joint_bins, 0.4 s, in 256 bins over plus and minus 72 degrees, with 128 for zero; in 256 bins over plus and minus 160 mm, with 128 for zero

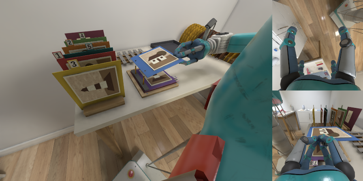R joints -29 52 11 96 144 -77 29, 257 -403 88, 38 92 -9, 63 -33 -70, 1, tips 0 -7 123, 9 0 124, 0 7 124, -8 0 123. L joints 81 105 -58 110 -67 103 -62, 343 467 347, 0 1 -100, 0 -100 -1, 126, tips 0 73 123, 73 0 123, 0 -73 123, -73 0 123. Torso joints 475. Base. Head -45 46. Camera 133 -57 248, 49 -49 -72, -71 -71 0

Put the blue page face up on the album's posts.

131 121 124 119 127 125 121 0 128 128 128 128 128 128 128 128 128 128 128 128 128 128 128 128 128 128 128 255 128 128 128 128 128 128 128 128 128 128 128 128 128 128 128 128 128 128
